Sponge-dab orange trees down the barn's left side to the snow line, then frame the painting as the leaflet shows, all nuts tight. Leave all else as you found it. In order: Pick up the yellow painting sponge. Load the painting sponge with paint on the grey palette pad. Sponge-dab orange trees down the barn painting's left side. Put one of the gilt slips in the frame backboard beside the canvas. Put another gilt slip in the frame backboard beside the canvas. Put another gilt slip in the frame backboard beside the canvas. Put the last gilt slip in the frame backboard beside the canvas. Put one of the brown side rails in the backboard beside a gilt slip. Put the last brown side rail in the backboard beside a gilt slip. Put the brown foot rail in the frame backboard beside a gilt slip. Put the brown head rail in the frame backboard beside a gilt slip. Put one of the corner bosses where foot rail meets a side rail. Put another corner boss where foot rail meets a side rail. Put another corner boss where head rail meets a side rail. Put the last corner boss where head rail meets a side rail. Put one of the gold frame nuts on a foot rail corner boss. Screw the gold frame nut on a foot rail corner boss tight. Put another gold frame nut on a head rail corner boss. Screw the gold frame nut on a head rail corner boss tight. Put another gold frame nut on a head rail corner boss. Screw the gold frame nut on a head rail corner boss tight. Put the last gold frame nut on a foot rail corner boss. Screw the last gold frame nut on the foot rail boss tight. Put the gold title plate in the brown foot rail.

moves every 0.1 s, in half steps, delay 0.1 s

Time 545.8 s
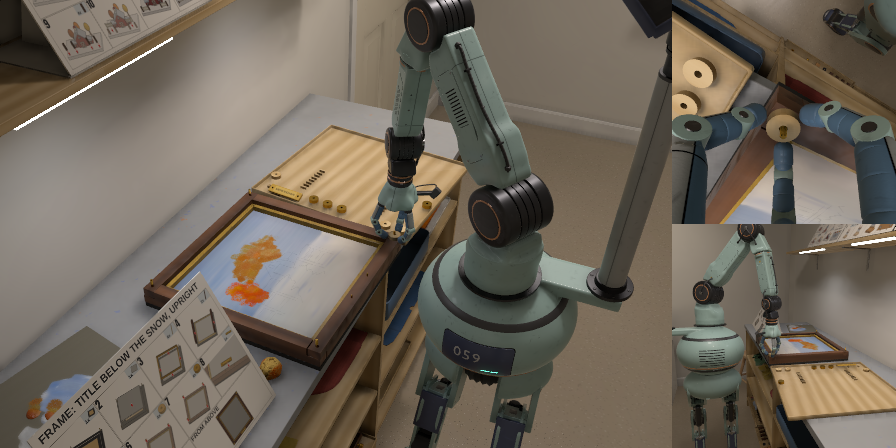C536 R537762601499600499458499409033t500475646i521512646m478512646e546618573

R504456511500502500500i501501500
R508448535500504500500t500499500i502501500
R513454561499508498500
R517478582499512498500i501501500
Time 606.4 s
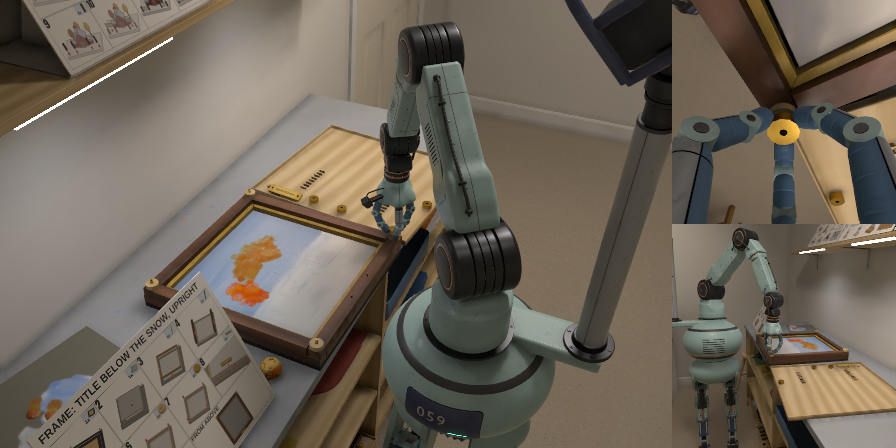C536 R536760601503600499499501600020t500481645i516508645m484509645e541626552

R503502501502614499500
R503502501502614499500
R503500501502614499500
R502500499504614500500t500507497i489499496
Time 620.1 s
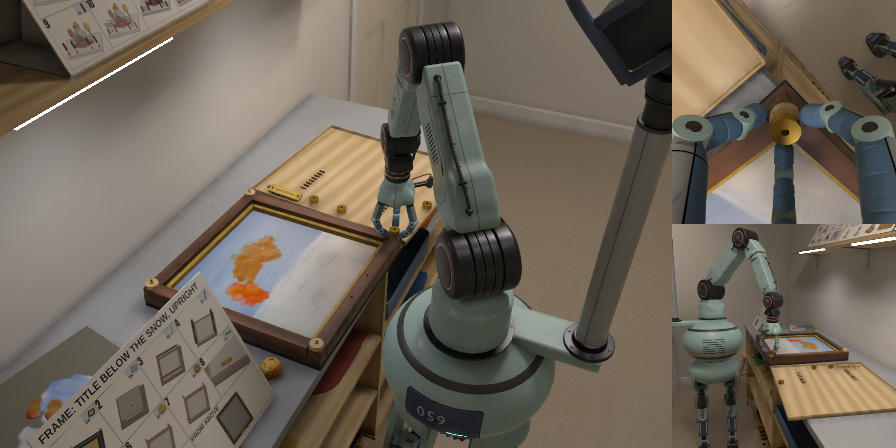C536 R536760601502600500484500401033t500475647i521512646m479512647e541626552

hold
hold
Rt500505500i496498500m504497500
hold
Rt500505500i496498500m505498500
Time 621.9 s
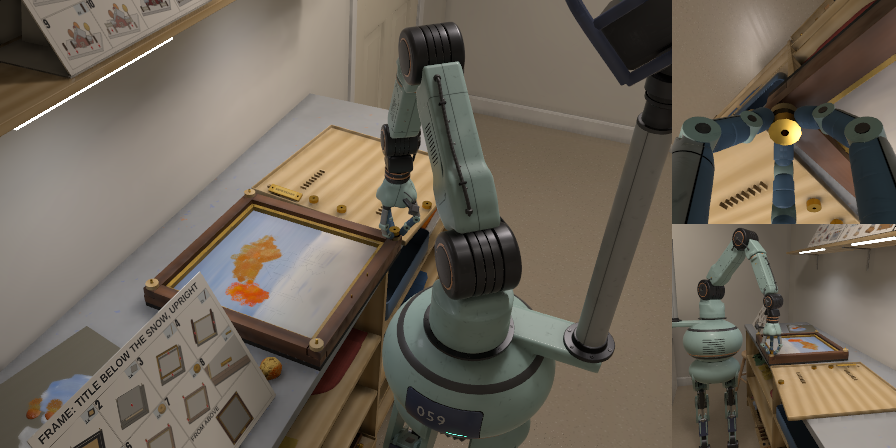C536 R536760601502600499407502536020t500482646i517509646m484509646e541626552

R499500503502614499500
R499500503504614500500
R499500503504614500500
R499500503503616501500
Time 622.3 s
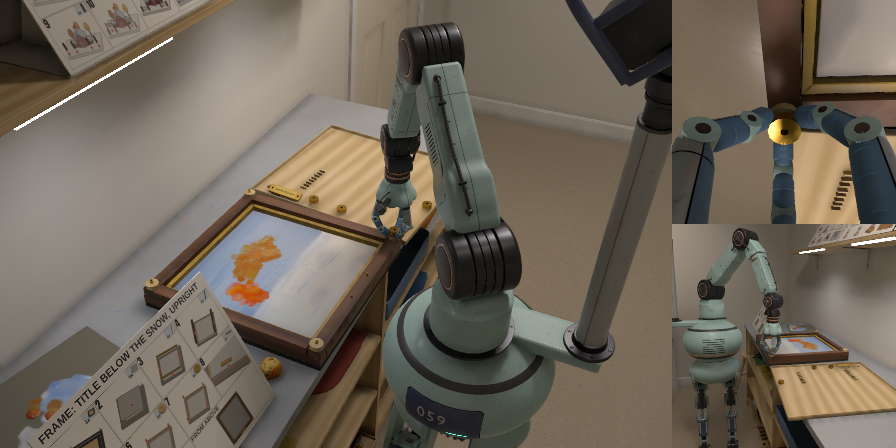C536 R536760601503600499458502591020t500482646i517508646m484508646e541626552

R499500503503614501500
R499500503503612498500
R499500503503614498500i488497495m510496495
R501500502503614501500
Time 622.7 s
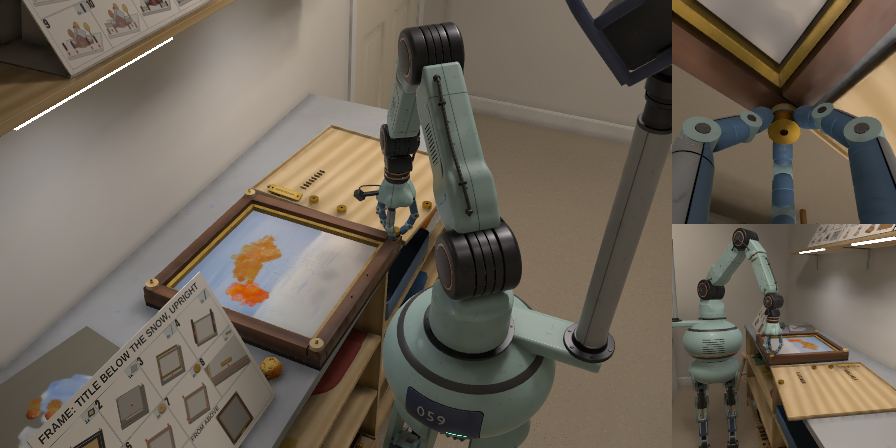C536 R536760601503600499551499586020t500482646i516508646m484508646e541626552

R502500503503616501500
R502500503504616500500
R501500502503614498500
R501500502502612499500
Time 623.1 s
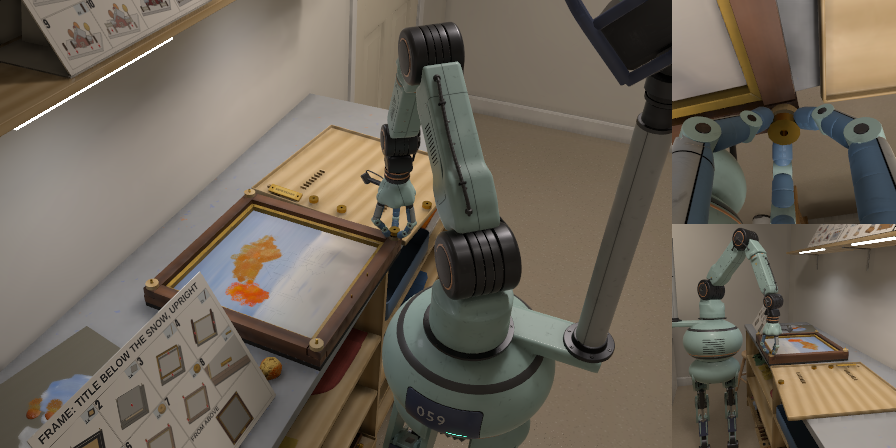C536 R536760601502600499597498526021t500482646i516509646m483508646e541626552

R501500502502614499500
R501500502503616498500
R501500502503614498500
R503500501504614500500t500508496i490495495
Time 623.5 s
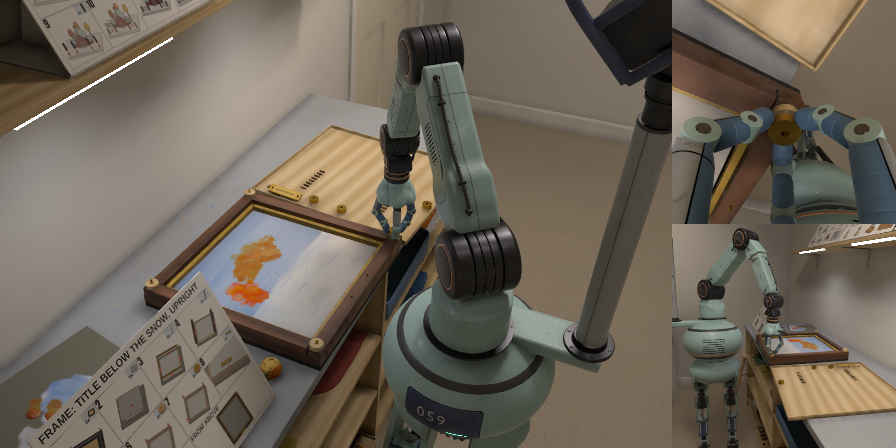C536 R536760601503600499582497443020t500482646i516510646m483508646e541626552

R503500501503590501500
R503500501500544500500
hold
hold
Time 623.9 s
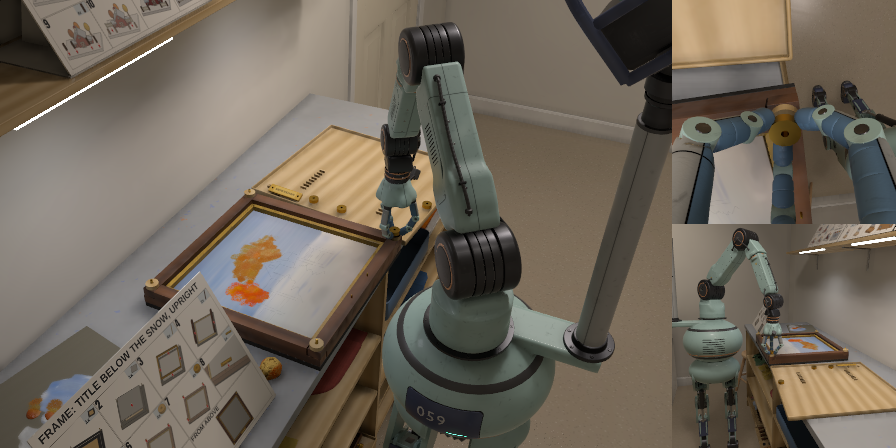C536 R536760601502600499542498409020t500483645i515510646m483509646e541626552

R500500500500500500500
Ri490494495m512495494
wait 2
R500500500500500500500
hold
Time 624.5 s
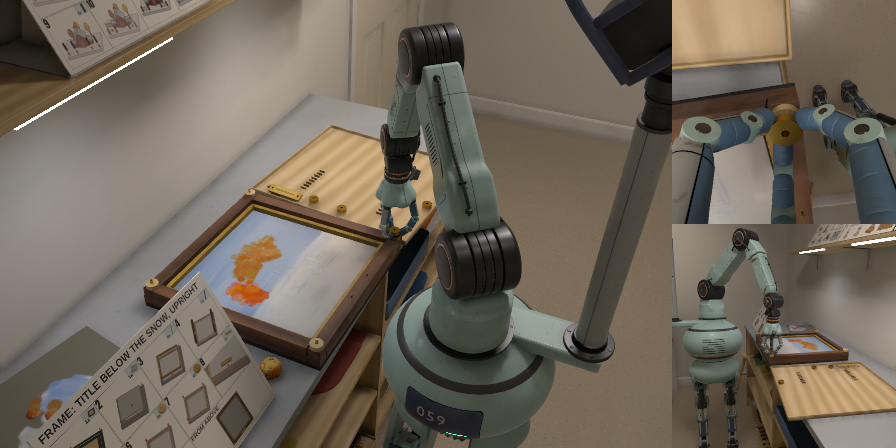C536 R536760601502600499542498409020t500483645i516510646m483509646e541626552

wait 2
Rt500507497i490494495m511496495
Rt500503499i495497498m505498498
Rt500499500i500501500m499500500
Rt500498500i502501500m498501500
Rt500497500i503502500m497502500
hold
Rt500498500
Rt500498500i502501500
Rt500497500m499501500
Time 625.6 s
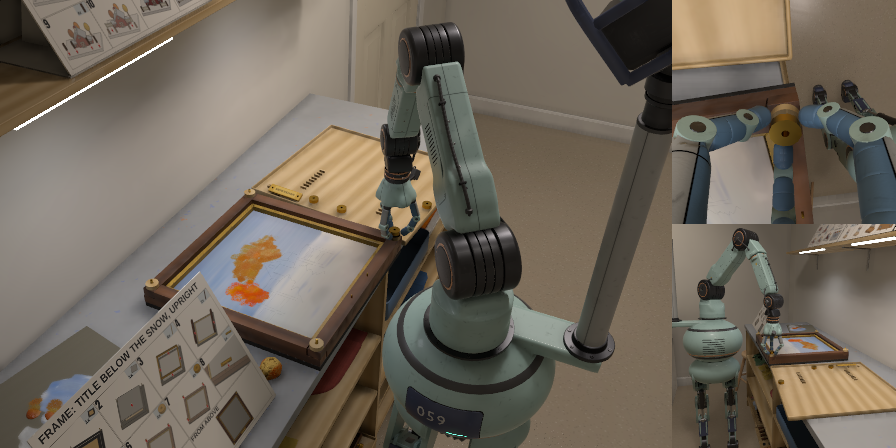C536 R536760601502600499542498409029t500479646i520512646m480511646e541626552

R500500500500468500500t500498500
R502500499499420498500t500498501
R502498499497394499500t500499501
R500498500498386501500
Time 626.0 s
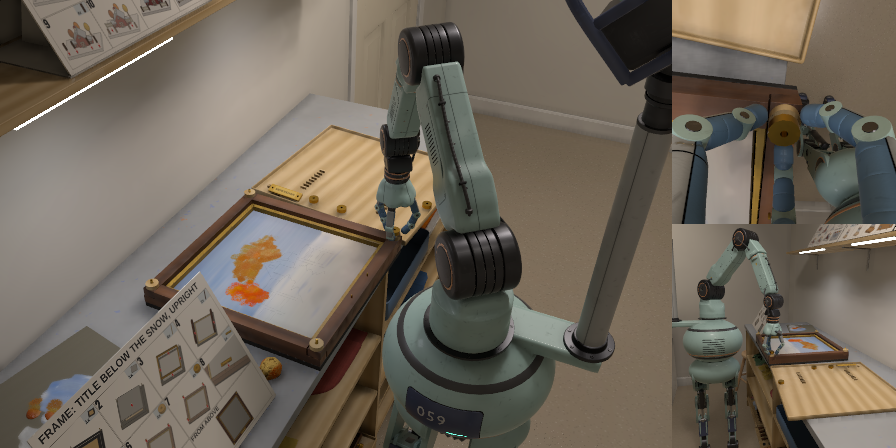C536 R536760601503600499573497432032t500476646i521512646m479512646e541626552

R501500502498384501500
R500500500497384499500
R500500500496388500500
R500500500496386500500
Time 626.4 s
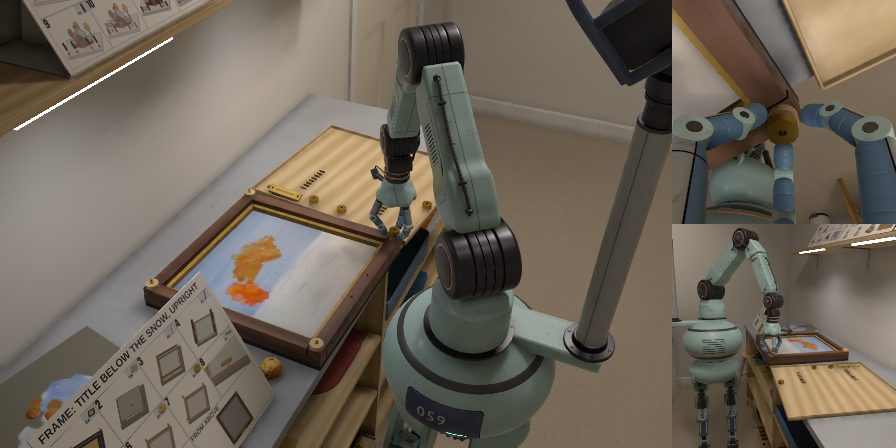C536 R536760601503600500599497513033t500475647i521512646m479512646e541626552

R500500500498386501500
R500500500498384501500
R500500500497386499500
R500502500497384499500
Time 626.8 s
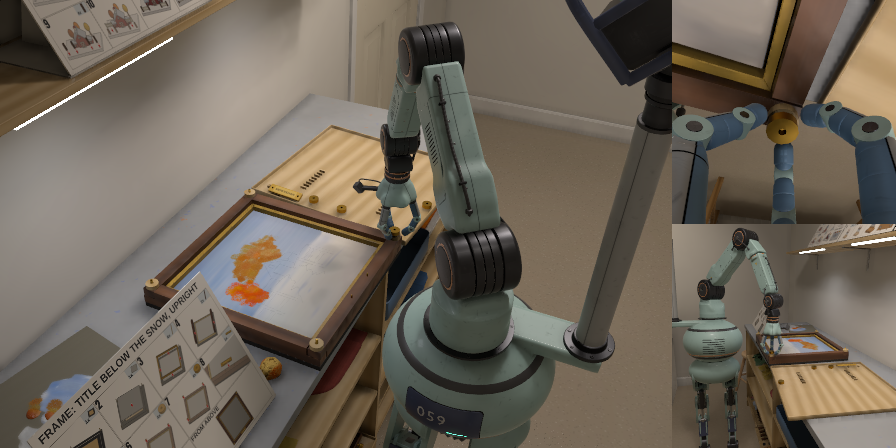C536 R536760601503600500554499584033t500475647i521512646m479512646e541626552

R500500500496386500500
R502500499496386500500
R500500500498386501500
R500500500498384501500
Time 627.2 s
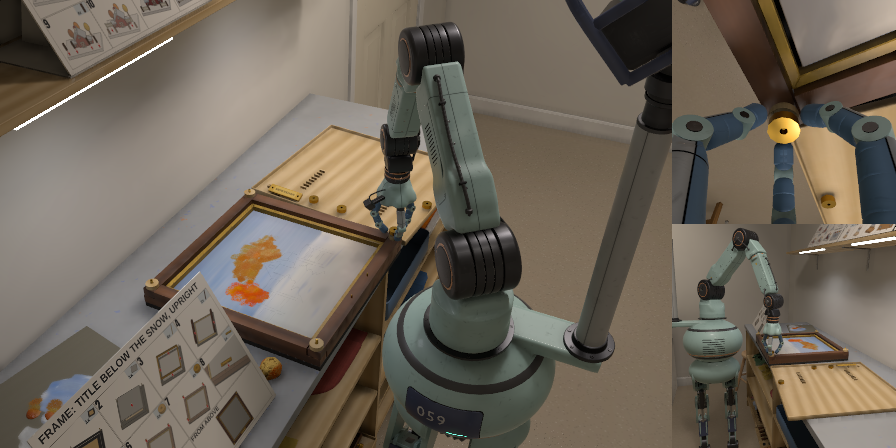C536 R536760601503600499470501595033t500475647i521512646m479512646e541626552

R500500500497386499500
R500500500497386499500
R500500500497386499500
R500500500497386499500
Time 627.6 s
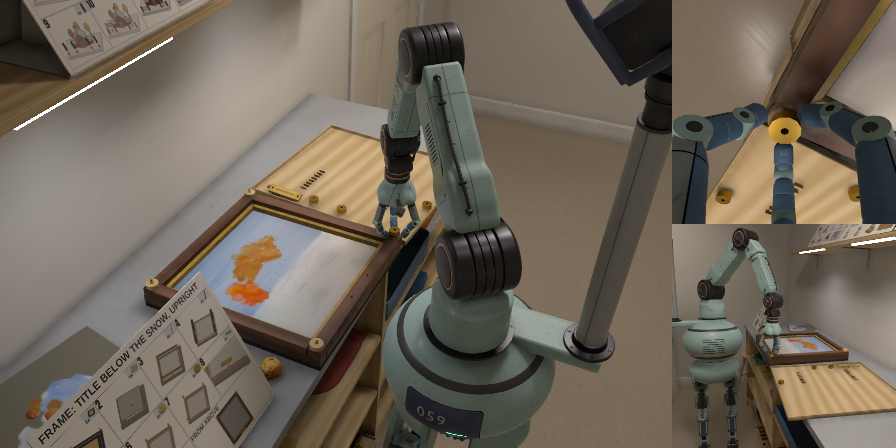C536 R536760601503600500408503538033t500475647i521512646m479512646e541626552

R500500500496386500500
R500500500496386500500
R500500500498388501500
R500500500498386501500
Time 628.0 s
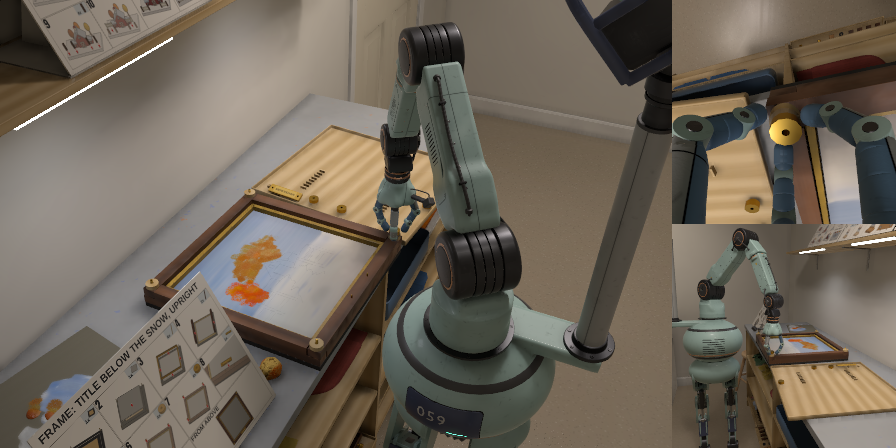C536 R536760601503600499411502454033t500475647i521512646m479512646e541626552

R500500500498386501500
R500500500497384499500
R500500500497414499500
R500500500500462500500
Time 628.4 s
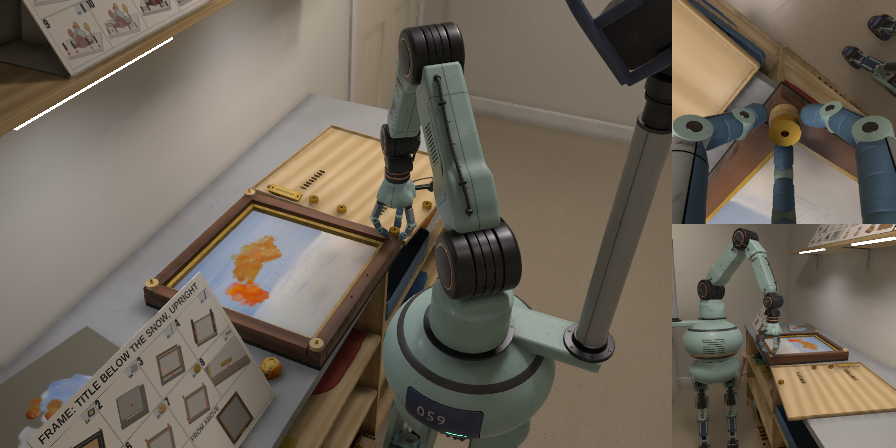C536 R536760601503600499476500403033t500475647i521512646m479512646e541626552

R500500500
hold
Rt500501500
Rt500505500i497498500m504498500
Rt500505500
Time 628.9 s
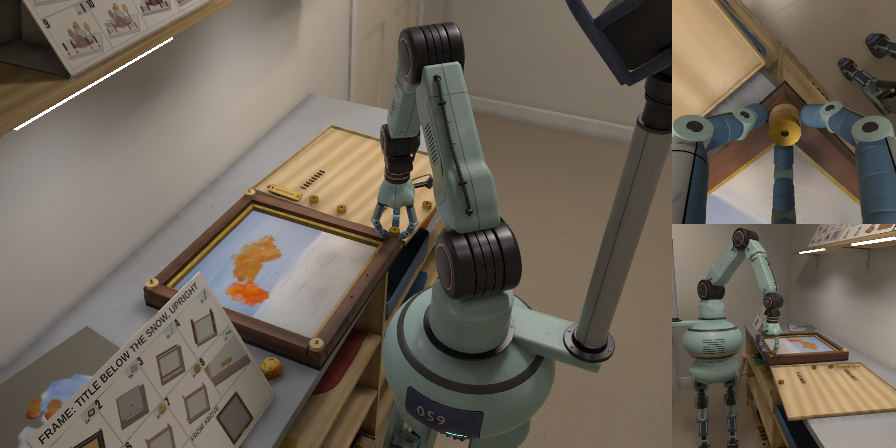C536 R536760601503600500484500401032t500476647i521512646m479512646e541626552

Rt500505500i497498500
Rt500503500i497498500m500501500
Rt500503499i497498499m504498499
Rt500509495i489494494m512493494
Rm513492494
Rt500509496i488493494m514492493
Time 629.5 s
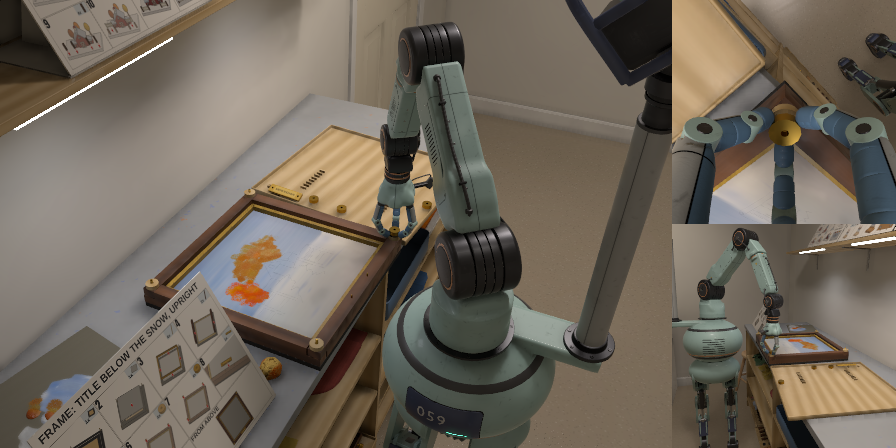C536 R536760601503600500484500401021t500483646i516510645m483510646e541626552

R500500500500530500500t500512494i486491492m516490491
R500500500502576499500t500514493i483490490m519489489
R501500502503604501500
R501500502503610501500t500515492i481490489m519488488
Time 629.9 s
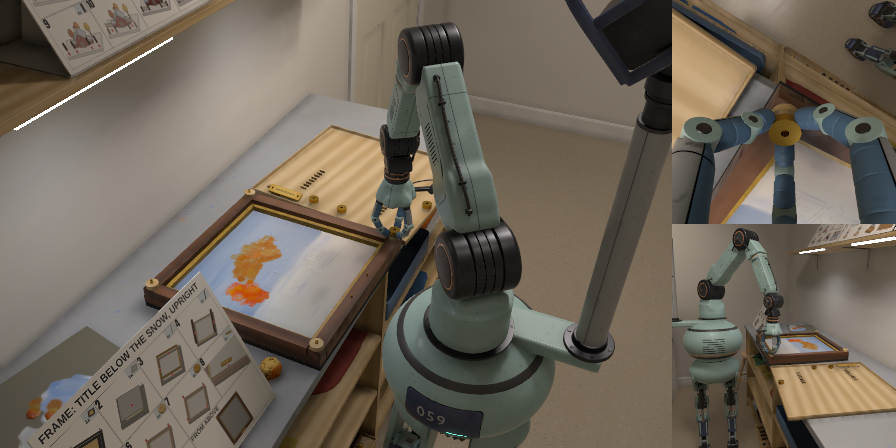C536 R536760601503600499449501414020t500483645i516509645m484510645e541626552

R500500500502610499500t500517491i478488486m521485486
R500500500502612499500t500519490i475487484m523484484
R500500500503614501500t500520489i474486483m525483483
R500498500503614501500
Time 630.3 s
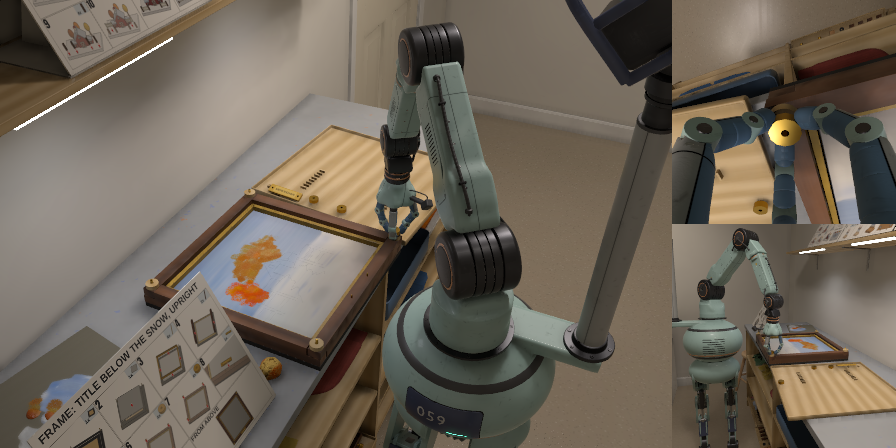C536 R536761601503600499402502482019t500483645i516509645m484510645e541627552

R501498502502610499500i474487483m524484483
R501500502502612499500
R498498501504602500500
R499498503504588500500
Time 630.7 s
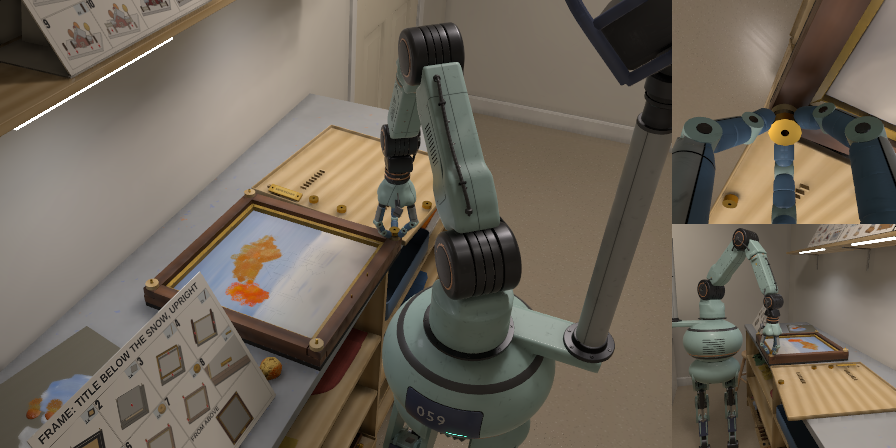C536 R536761601503600499421503562019t500483645i517508645m484509645e541627552

R499500503502580499500t500520489i475488484m523485484
R499498503502578499500
R499498503503576501500
R499498503503578501500
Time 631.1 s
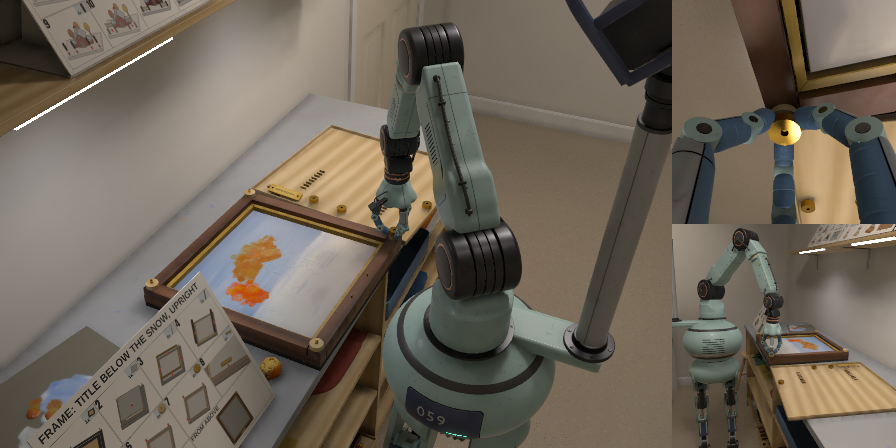C536 R536761601503600499478501598019t500483645i516508645m484509645e541626552

R499498503503578501500
R499498503502576499500
R499498503502576499500
R500498504503578501500
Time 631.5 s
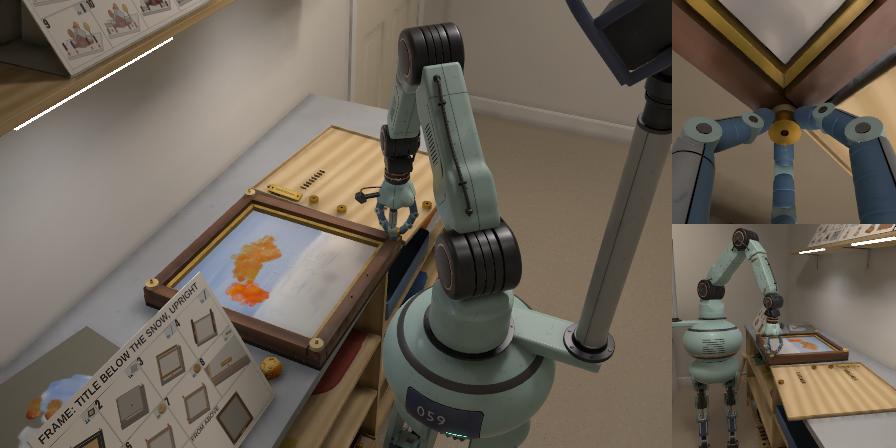C536 R536761601503600499529500596019t500483645i516508645m484509645e541627552

R500498504503578501500
R500498504502576499500
R500498504503576498500
R500498504503578498500t500519489i474490484m523488485
